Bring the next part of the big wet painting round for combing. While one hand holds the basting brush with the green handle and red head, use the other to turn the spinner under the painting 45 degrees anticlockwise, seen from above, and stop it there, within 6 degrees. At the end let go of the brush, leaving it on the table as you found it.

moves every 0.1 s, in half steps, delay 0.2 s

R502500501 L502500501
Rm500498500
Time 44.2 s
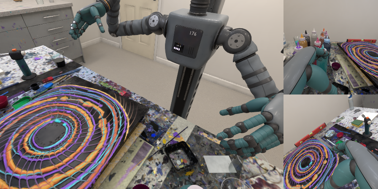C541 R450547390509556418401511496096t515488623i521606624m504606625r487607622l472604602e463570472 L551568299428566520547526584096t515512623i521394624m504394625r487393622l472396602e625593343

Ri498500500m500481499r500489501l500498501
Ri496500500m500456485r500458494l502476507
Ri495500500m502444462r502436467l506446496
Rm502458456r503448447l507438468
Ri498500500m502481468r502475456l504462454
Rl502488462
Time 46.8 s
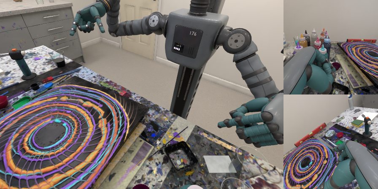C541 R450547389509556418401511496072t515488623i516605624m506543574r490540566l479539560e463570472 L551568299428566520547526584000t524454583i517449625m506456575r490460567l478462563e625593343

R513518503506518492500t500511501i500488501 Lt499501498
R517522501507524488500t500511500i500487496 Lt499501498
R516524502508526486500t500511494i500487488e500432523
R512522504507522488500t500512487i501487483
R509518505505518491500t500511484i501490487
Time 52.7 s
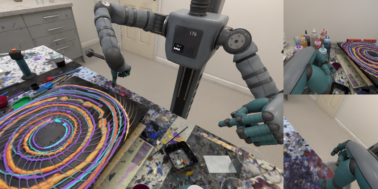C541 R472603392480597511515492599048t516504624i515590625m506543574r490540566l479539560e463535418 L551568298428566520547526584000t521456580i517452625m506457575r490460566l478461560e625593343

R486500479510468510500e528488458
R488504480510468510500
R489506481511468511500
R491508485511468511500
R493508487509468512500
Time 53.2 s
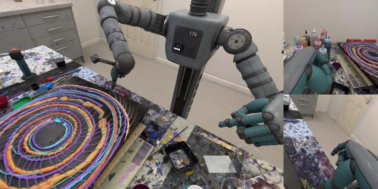C541 R469602386468594513488482598048t515503624i515590625m506543574r490540566l479539560e470533407 L551568298428566520547526584000t521456580i517452625m506457575r490460566l478461560e625593343

R493506489509468512500
R495508491511466511500
R495508491511468511500
R495508491510470510500
R497506495508476509500
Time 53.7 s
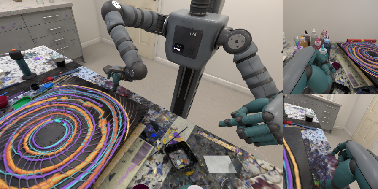C541 R467604382454588510462470587048t515503624i515590625m506543574r490540566l479539560e475534401 L551568298428566520547526584000t521456580i517452625m506457575r490460566l478461560e625593343

R500504497505484507500
R498502499503492502500
hold
hold
hold
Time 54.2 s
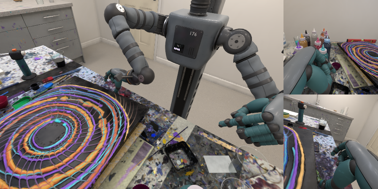C541 R465605380447585508450462578048t515503624i515590625m506543574r490540566l479539560e477535398 L551568298428566520547526584000t521456580i517452625m506457575r490460566l478461560e625593343

R500504500497500500500
R498510496
R497518498
R499522504
R500516516498502499500
R502506527498506499500
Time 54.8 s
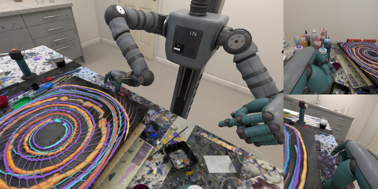C541 R465608379447585507450463578048t515503624i515590625m506543574r490540566l479539560e477537397 L551568298428566520547526584000t521456580i517452625m506457575r490460566l478461560e625593343

R503502535500512500500
R503502538500514500500t499500500
R503502538500516500500t498500500
R503500538500516500500
R503500541502516501500
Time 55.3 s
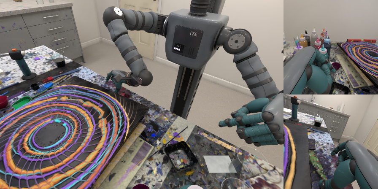C541 R466610387448585511459464584049t517503624i515590625m506543574r490540566l479539560e474537400 L551568298428566520547526584000t521456580i517452625m506457575r490460566l478461560e625593343

R503498538502514501500t498501499i500497496
R503490528501512498500t499506494i500492487
R501480518501508498500t500511486i501489483
R500474510497510495500t501511484i501490487
R498476506492516491500t501510488i501490494
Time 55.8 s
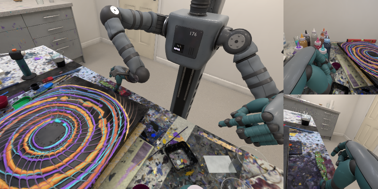C541 R467608396450585518468463588037t515510619i515581613m506543574r490540566l479539560e471536404 L551568298428566520547526584000t521456580i517452625m506457575r490460566l478461560e625593343

R496486499487522487500t501511494i501491499
R497498495484526482500t500506498i501495499m500500499r500500499l500500499
R496504492483528479500t500500499i500499500m500500501r500501500l501500500
R495506493485528480500t501500500i500499500
R495510493484528482500t501501500m500500501
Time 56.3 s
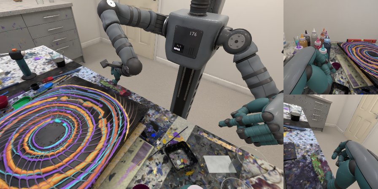C541 R467605395465592516482476595019t516523607i517570607m506543574r490540566l478539559e466534412 L551568298428566520547526584000t521456580i517452625m506457575r490460566l478461560e625593343

R495510493484528482500
R497510495482528481500t500505498i501495498m500500499r500500499l500500499
R495510496483528479500t501513496i503487495m500500497r500500497l500500498e487504526
R495512496485528480500t500502500i500498500m500500499r500500499l499500500e489506524
R497514498485528483500t500498501i499505502m500500501r500500501l500500501e487516523
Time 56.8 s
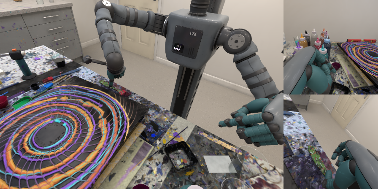C541 R466608392488599508508493599012t517527605i518564606m506543573r490540565l479539559e462536420 L551568298428566520547526584000t521456580i517452625m506457575r490460566l478461560e625593343

R497520500487520487500
R499520502492512491500
R500518503497506495500
R500516503498502499500
hold
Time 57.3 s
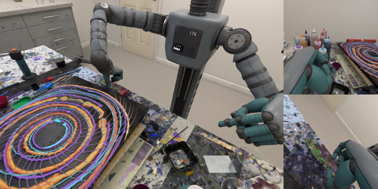C541 R466613391500600500524500597016t517526606i517569608m506543574r490540566l479539560e459539425 L551568299428566520547526584000t521456580i517452625m506457575r490460566l478461560e625593343

hold
R502500501
hold
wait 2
R502500501500510500500
R504500501500520500500
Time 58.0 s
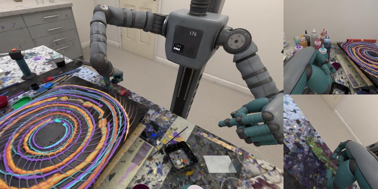C541 R466614391500600499524501597016t517525606i517569608m506543574r490540566l479539560e459540424 L551568298428566520547526584000t521456580i517452625m506457575r490460566l478461560e625593343

R506500499500528500500
R508500499500532500500
R508498499501534498500
R506500499501532498500
R504506501500524500500
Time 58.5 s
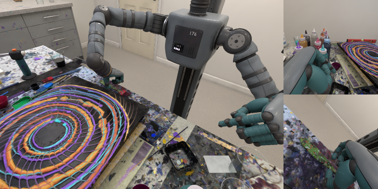C541 R468614390500600500549500587016t517525606i517569608m506543574r490540566l479539560e459541426 L551568298428566520547526584000t521456580i517452625m506457575r490460566l478461560e625593343

R504514501500514500500
R503516502500506500500
R502516501
R500514503
R500510503
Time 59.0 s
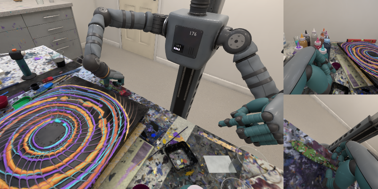C541 R468618390500600500560500580016t517525606i517569608m506543574r490540566l479539560e458543426 L551568298428566520547526584000t521456580i517452625m506457575r490460566l478461560e625593343

R500506503
hold
Rt500499501
hold
hold
R499502502i499500502
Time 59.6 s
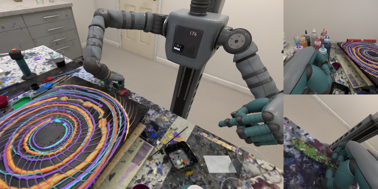C541 R469619390500600501559499580015t517526607i517568608m506543574r490540566l479539560e458544426 L551568298428566520547526584000t521456580i517452625m506457575r490460566l478461560e625593343

Rt500502501i500498502
Rt500504501i500496501
Rt500505500i500495500
Ri500495500
Ri500495501
Ri500495500
Rt500502500i500495500
Rt500503500i500495500
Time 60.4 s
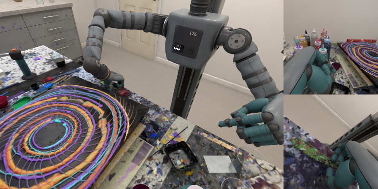C541 R469619390500600500559500580007t517530606i518562608m506543574r490540566l479539560e458544426 L551568298428566520547526584000t521456580i517452625m506457575r490460566l478461560e625593343

Rt500503500i500496501
Rt500499500i500500501
Rt501501499i501498499m500500499r500500499l500500499
Rt501503498i501497498m500500497r500500497l501500497
Rt501504498
Ri500496499m500500497r500500497
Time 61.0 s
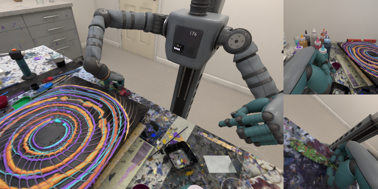C541 R468619390500600501559500580004t518533606i519559607m506543572r490540564l479539558e458544426 L551568298428566520547526584000t521456580i517452625m506457575r490460566l478461560e625593343

Rm500500497r500500497l500500497
Rm500500497
Rm500500497r500500497
Rm500500497r500500497l500501498 L496500505
R500498503 L483504512494500501500
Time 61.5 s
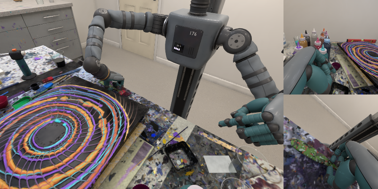C541 R468619390500600501559500580003t518533606i518559607m506543568r490540561l479539555e458544426 L551568298428566520547526584000t521456580i517452625m506457575r490460566l478461560e625593343

R500494503m500501498r500501498 L464510523488500499500
R500488503 L440520537480500497500
R500482503t499500500i501497499r500502499l500501500 L423526549472500496500
R500478503m500500501r500501501 L415532553471500498500
R499472504l500500501 L414536552471498498500
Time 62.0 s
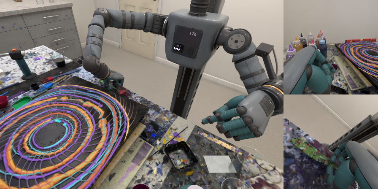C541 R468617390500600500559500581004t518533606i518559608m506544566r490541558l478540553e458543426 L538572305429570510548537580000t521456580i517452625m506457575r490460566l478461560e622598345

R490468513m500500502r500500502 L415544547471498498500
R479466524 L419548545470500497500
R460466538e497484533 L425554540470500497500
R444470552e495488542 L433556534471500498500
R433476559e494498543 L447554525472500496500
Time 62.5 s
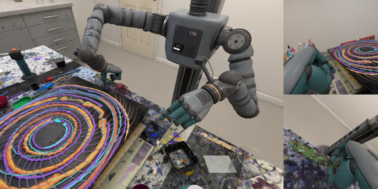C541 R463608395500600500559500581004t518533606i519559608m506544567r490542560l478540554e457539433 L515585316432572490549556567000t521456580i517452625m506457575r490460566l478461560e609608352

R430484560e496500538 L462548519475498496500
R439490551 L477534510481498498500
R451492543 L488522503490500500500
R467494530t500501499i500497498 L497510500496500499500
R481498518
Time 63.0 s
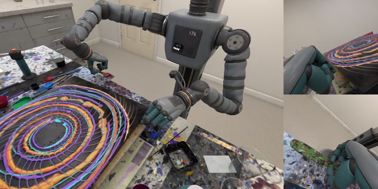C541 R444604410501600500559500580004t518533606i519559608m506544568r490542560l478540554e456539444 L504596320434571476551566555000t521456580i517452625m506457575r490460566l478461560e604614361

R494498508l501500501
hold
hold
R503500500
hold
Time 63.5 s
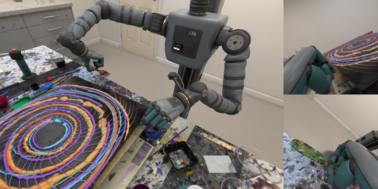C541 R442604411500600500559500580004t518533606i518559608m506544568r490542560l479540555e456539445 L505596320434571475551566555000t521456580i517452625m506457575r490460566l478461560e604614361

hold
L504498501
hold
L504500501
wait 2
L503508500
L503516500
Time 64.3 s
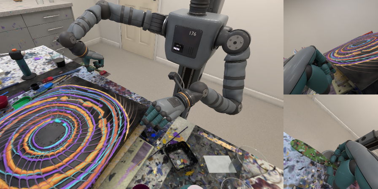C541 R442604411500600500559500580004t518533606i518559608m506544568r490542560l479540555e456539445 L505596320434571475551566555000t521456580i517452625m506457575r490460566l478461560e604614361

L503522500499500502500
L504524501
L502518501
L502510501502502501500
L501504511502504501500
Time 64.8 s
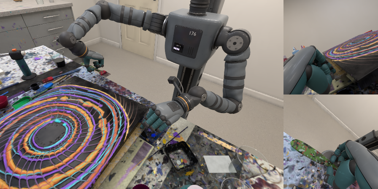C541 R442604411500600500559500580004t518533606i518559608m506544568r490542560l479540555e456539445 L505601320434570475550567555000t521456580i517452625m506457575r490460566l478461560e606615364

L501502524500504500500
L497502536500508500500
L495502545500510500500
L492502552500512500500i500502499
L487502559500514500500
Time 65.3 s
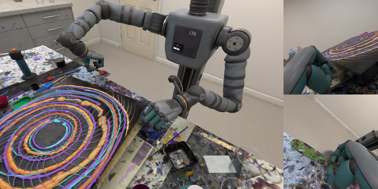C541 R442604411500600500559500580004t518533606i518559608m506544568r490542560l479540555e456539445 L504602328432570479553567552000t521456580i517451625m506457575r490460566l478461560e607616366

L483502560500514500500
L478502564500516500500i500501500
L474500566501518498500i500499500
L471500563500516500500i500501500
L466502560500516500500i501504499
